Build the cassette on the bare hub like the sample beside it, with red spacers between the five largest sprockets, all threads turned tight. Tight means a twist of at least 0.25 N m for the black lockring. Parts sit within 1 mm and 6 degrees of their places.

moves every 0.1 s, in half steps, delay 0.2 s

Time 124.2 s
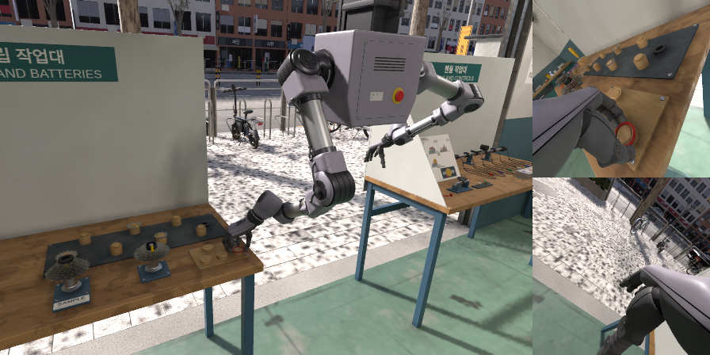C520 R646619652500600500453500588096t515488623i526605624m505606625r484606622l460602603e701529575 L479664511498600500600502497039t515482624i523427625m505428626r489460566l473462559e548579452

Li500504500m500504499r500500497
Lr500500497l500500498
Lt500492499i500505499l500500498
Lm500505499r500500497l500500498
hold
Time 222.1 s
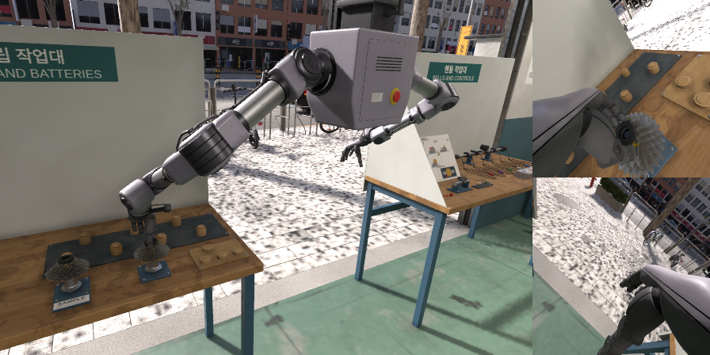C520 R616619652500600500439500579096t515488623i526605624m505606625r484606622l460602603e682529585 L410640482501600499537499407042t516482624i523425625m505424626r489460566l473462559e471548418

L501498502502442503500
L500500503501434502500
L501502502501424502500
L500502503500418503500
L500502500498410501500
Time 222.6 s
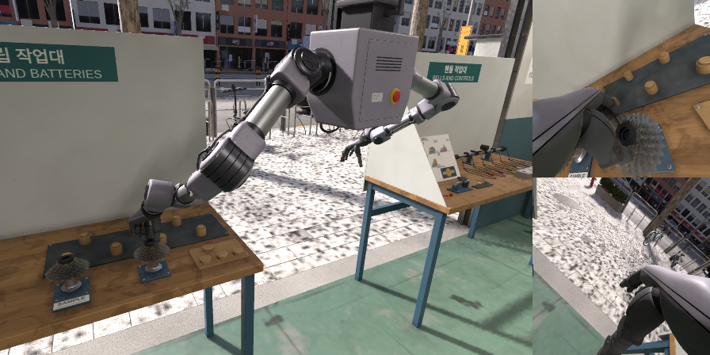C520 R616619652500600500439500579096t515488623i526605624m505606625r484606622l460602603e682529585 L410640482501600500583499445042t516482624i523425625m505424626r489460566l473462559e484558417

L498500501498402501500
L498500501498398501500
L500500500498400501500
L500500500498398501500
L500500500500396500500
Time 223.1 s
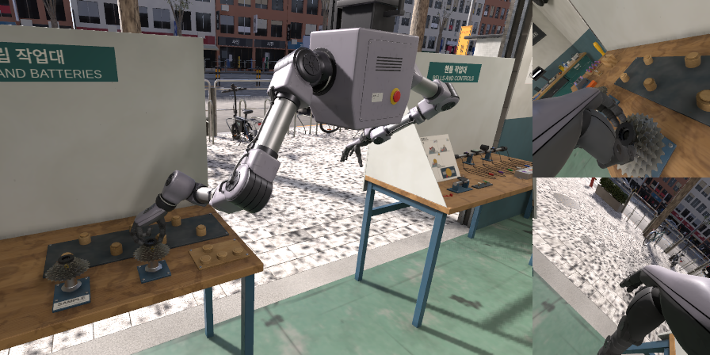C520 R616619652500600500439500579096t515488623i526605624m505606625r484606622l460602603e682529585 L410640482500600501596500529042t516482624i523425625m505424626r489460566l473462559e493577433

L501502502499398498500
L500500500496404498500t499498500i500502500m500503499
L501500502496420498500t499495500i499506500m500507499
L501500502499440498500t500491500i499509500m500510500
L502500499499468498500t500489500i499511500m500502500
